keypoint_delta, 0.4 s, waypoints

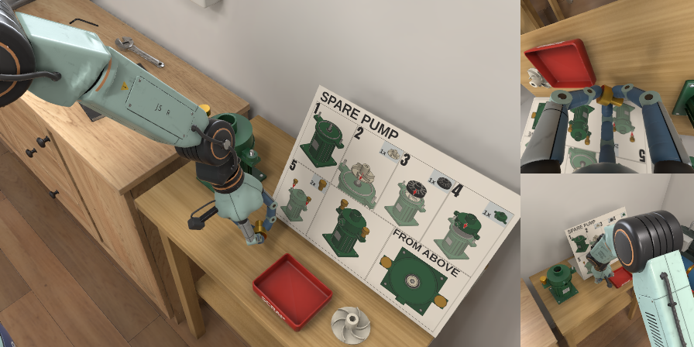R -15 764 521, 32 94 -5, -3 6 100, 17, tips 0 -17 145, 14 8 145, -14 8 145. Camera 1625, -1 75 66, 100 2 0

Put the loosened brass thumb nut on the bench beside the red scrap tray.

R484508521556468501537482461t500514493i485490491m516489490
